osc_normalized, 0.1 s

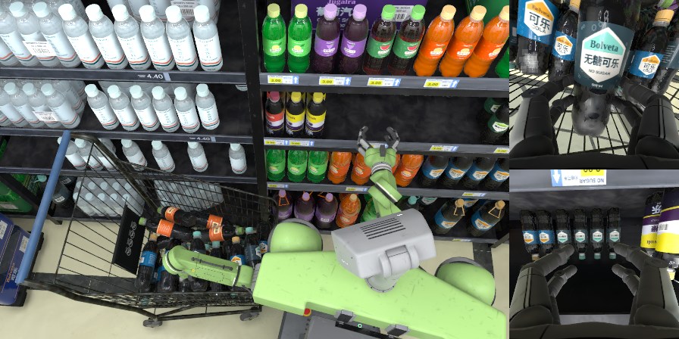R 577 37 1191, 95 18 -25, -19 98 0, 59, tips 18 -37 147, 18 37 147, -18 37 146, -18 -37 146. L 84 563 759, 11 -9 -99, 48 -87 13, 58, tips 18 40 146, 18 -34 146, -18 -38 146, -18 34 146. Base. Camera -257 151 2432, 44 17 -88, 27 -96 -5

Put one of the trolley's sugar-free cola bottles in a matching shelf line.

[0.000, 0.000, 0.000, 0.000, 0.000, 0.000, 0.06, 0.000, 0.000, 0.000, 0.000, 0.000, 0.000, 0.000, 0.000, 0.000, 0.000, 0.000, 0.000, 0.000, 0.002, 0.047, 0.000, 0.000, 0.000, 0.32, -0.005, -0.006, -0.006, 0.000, 0.007, -0.006, 0.000, 0.013, -0.006, 0.000, -0.013, -0.006, 0.000, 0.000, 0.000]
